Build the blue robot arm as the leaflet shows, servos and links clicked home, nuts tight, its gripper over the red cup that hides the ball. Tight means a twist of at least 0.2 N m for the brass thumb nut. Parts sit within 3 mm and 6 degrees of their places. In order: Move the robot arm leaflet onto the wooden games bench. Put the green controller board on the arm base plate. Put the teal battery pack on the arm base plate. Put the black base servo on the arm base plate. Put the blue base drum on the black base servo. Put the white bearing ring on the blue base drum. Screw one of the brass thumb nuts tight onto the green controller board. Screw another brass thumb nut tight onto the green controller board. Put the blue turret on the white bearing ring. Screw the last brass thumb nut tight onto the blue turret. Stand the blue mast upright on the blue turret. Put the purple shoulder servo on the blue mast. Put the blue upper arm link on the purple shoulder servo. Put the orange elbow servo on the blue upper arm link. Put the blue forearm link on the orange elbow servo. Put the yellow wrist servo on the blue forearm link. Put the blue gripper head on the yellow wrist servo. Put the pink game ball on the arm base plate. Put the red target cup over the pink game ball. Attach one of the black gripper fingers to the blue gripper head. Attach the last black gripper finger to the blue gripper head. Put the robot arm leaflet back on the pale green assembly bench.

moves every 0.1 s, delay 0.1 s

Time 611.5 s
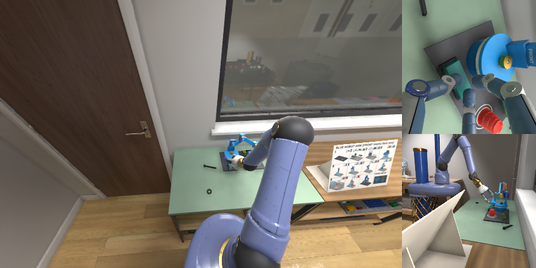C541 R553686389494582557569462561013t500481646i510506646m490506646e558560320

R448496510479474485500t500503501
R447497510479473488500t500501500i500500499m501500500
R446497510479473491500t500502500i501500500m499500500
R450498509482476494500m499500500
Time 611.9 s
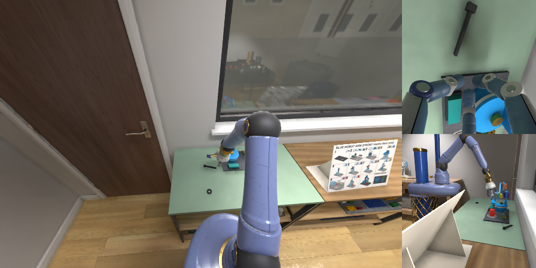C541 R530685392497596528531474592013t500484647i512507647m488507647e541561325

R453499508485480496500m499500500
R460503507488485497500
R469507505492489499500
R482512503496494500500
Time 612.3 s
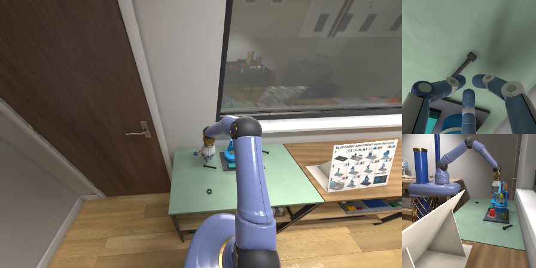C541 R510685395500600504500496600012t500486647i512507647m488507647e534571333

R494514501
R499509500500500500500
hold
hold
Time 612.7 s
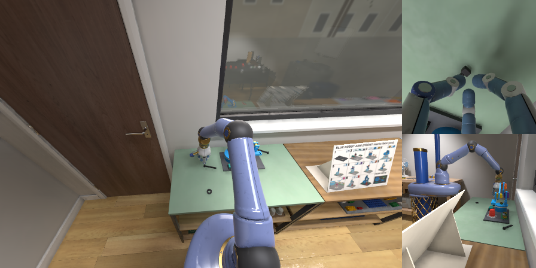C541 R505690395500600500494500600012t500486647i512507647m488507647e531577337

hold
Rt500497499i501501500m499501500
hold
hold
Rt500497499
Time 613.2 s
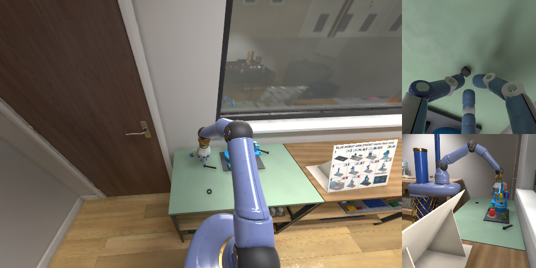C541 R505690395500600500494500600014t500484646i513507647m487507646e531577337

Rt500497499
Rt500496500
Rt500495501
Rt500494501
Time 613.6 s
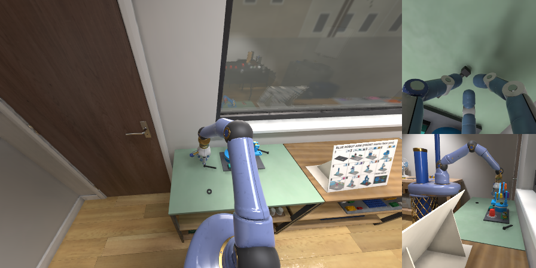C541 R505690395500600500494500600017t500480645i513507647m487508647e531577337

Rt500494501
Rt500495501
hold
hold
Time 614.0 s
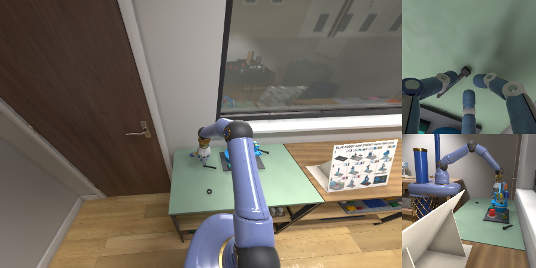C541 R505690395500600500494500600022t500473647i513507647m487508647e531577337

R502511503
R503522505
R502525505
R502523503e503518509
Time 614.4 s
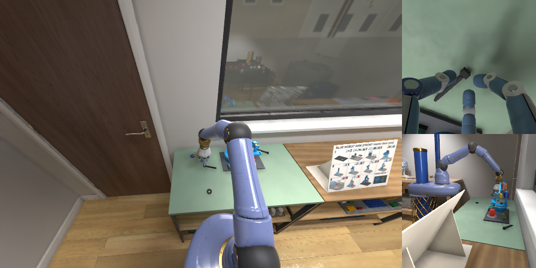C541 R505695396500600500494500600023t500472647i513507647m487508647e531581339

R501518501e503513506
R500512501
R500506500
hold
